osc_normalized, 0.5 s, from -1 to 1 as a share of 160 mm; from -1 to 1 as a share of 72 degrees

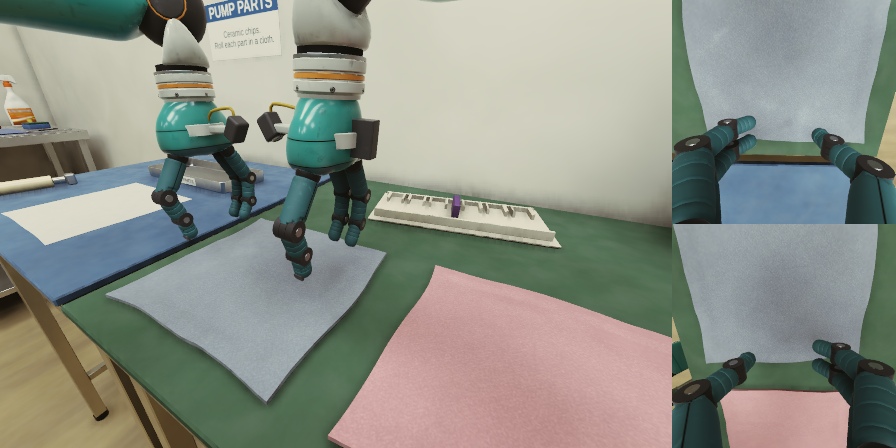R 428 147 68, 1 5 -100, 99 -14 0, 62, tips 0 -40 145, 12 39 146, -12 39 146. L 451 325 62, -1 -4 -100, -99 17 0, 61, tips 0 40 145, 12 -39 146, -12 -39 146. Base. Head 23 25. Camera 193 36 215, 84 35 -42, 39 -92 0

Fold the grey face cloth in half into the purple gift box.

[-0.008, -0.004, -0.224, 0.000, 0.000, 0.007, 0.02, 0.000, 0.000, 0.000, 0.000, 0.000, 0.000, 0.000, 0.000, 0.000, -0.017, 0.002, -0.223, 0.000, 0.000, 0.007, 0.02, 0.000, 0.000, 0.000, 0.000, 0.000, 0.000, 0.000, 0.000, 0.000, 0.000, 0.000, 0.000, 0.000, 0.000]
